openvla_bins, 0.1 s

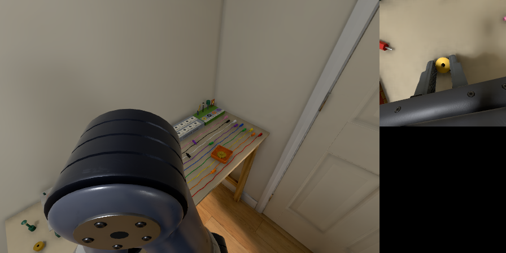R -275 395 507, -28 46 84, 80 -37 47, 24. Base. Camera 1428, 0 -79 -62

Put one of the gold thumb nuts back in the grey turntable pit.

124 118 126 128 121 125 31 128 128 128
